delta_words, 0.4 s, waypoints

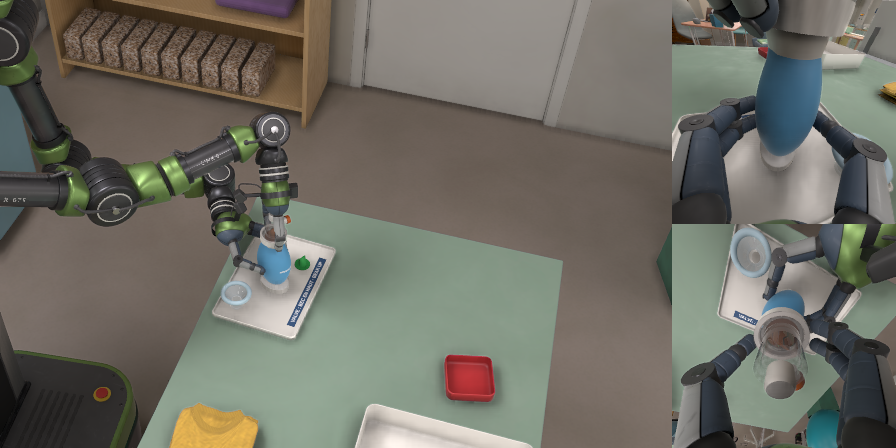R -63 1402 1330, 1 100 0, -21 0 98, 57, tips 0 -38 145, 12 37 147, -12 36 146. L -74 1493 1334, 76 22 -60, -62 -2 -79, 54, tips 0 36 144, 12 -35 146, -12 -34 145. Base. Camera 2414, 3 72 70, 100 -5 0

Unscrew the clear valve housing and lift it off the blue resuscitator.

R up 1 ccw 48 close 30t500523495i500483497m500483497 L down 2 tipaway 0 close 15t500471492i500522495m500527492 B500500500
